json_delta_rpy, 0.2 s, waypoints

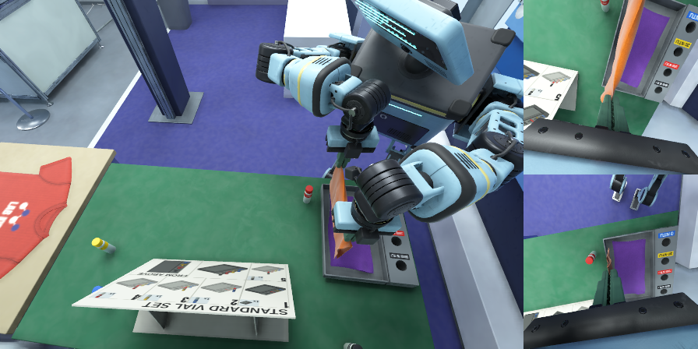R 468 -39 222, 0 0 -100, -54 84 0, 2. L 647 68 227, 1 -1 -100, -53 85 -1, 2. Base. Camera 899 33 760, -43 -36 -83, -59 81 -4

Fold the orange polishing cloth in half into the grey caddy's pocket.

{"right": {"position": {"x": -2.3, "y": -1.6, "z": -29.0}, "rotation": {"roll": 0.0, "pitch": 0.0, "yaw": -3.0}, "grip": 0.01}, "left": {"position": {"x": 5.2, "y": -10.1, "z": -31.0}, "rotation": {"roll": 0.0, "pitch": 0.0, "yaw": -3.0}, "grip": 0.00}, "base": {"forward": 0.0, "left": 0.1, "turn_left": 0.0}}
